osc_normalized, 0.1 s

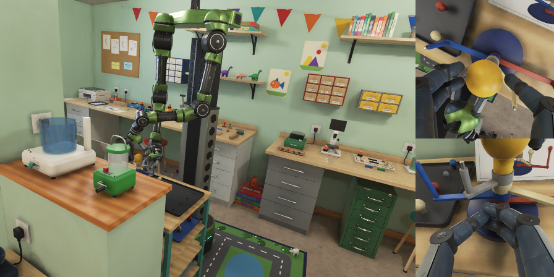R 356 28 794, 86 35 -37, 38 -93 0, 0, tips 0 -3 144, 12 5 146, -12 5 146. L 407 16 879, -13 21 -97, 51 -82 -24, 54, tips 0 36 145, 12 -35 147, -12 -35 147. Base. Camera 1191 1171 1443, -74 -61 -29, -66 75 11

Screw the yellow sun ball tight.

[0.000, 0.000, 0.000, 0.000, 0.000, 0.000, 0.99, 0.000, 0.000, 0.000, 0.000, 0.000, 0.000, 0.000, 0.000, 0.000, 0.000, 0.000, 0.000, 0.000, 0.000, 0.000, 0.28, 0.000, -0.006, 0.000, 0.000, 0.006, 0.000, 0.000, 0.006, 0.000, 0.000, 0.000, 0.000]
